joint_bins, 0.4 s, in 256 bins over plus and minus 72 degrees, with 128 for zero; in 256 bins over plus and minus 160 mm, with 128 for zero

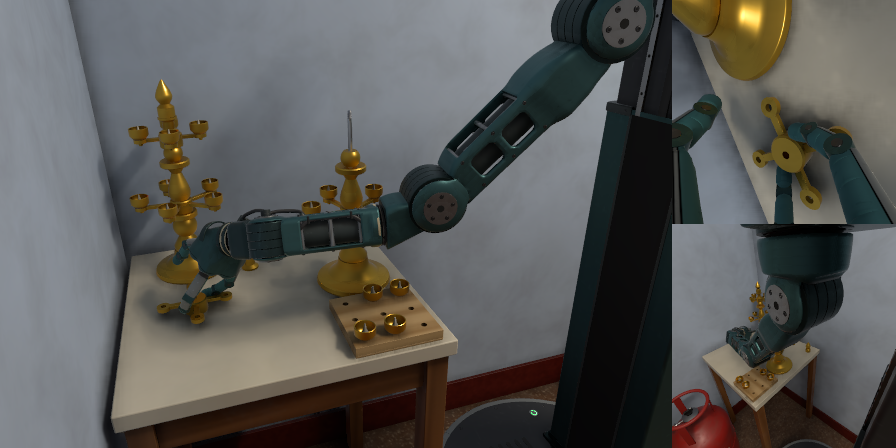R joints 10 37 50 -70 -47 -93, 687 -230 751, 41 -39 -82, -37 76 -54, 75, tips 0 -78 153, 12 7 155, -40 23 153. Torso joints 565. Base. Camera 668 653 1252, -25 -88 -41, -96 29 -3

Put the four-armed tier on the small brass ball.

128 127 134 133 126 121 105 128 128 128 128 128 128 128 128 128 128 128 128 128
